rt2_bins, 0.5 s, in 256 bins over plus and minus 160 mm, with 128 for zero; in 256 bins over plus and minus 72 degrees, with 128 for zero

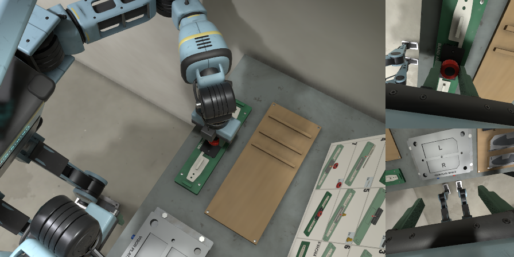R 430 -47 258, 0 0 -100, 0 -100 0, 110. L 474 333 43, 0 0 -100, 100 -6 0, 35. Base. Camera 653 -46 1044, -22 34 -91, 87 48 -3

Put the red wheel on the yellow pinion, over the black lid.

0 128 128 128 128 128 128 0 128 128 119 128 127 128 197 128 128 128
